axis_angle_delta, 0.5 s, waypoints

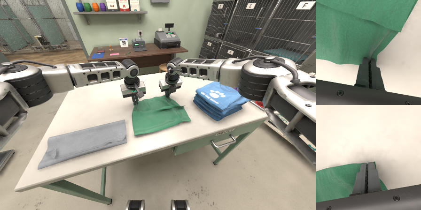R 628 -57 856, 28 9 -96, 32 -95 0, 2. L 564 123 855, 14 5 -99, -32 95 0, 2. Base. Head 0 43. Camera 122 0 1243, 73 0 -68, 0 -100 0

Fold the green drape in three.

right position: -0.8 -0.2 1.8; rotation: 0.40 -0.91 0.02 1.9; gripper: 0.2
left position: -0.7 -0.3 1.9; rotation: 0.39 -0.92 -0.02 2.0; gripper: 0.0
base: 0.0 0.0 0.0
head: 0.1 -0.1
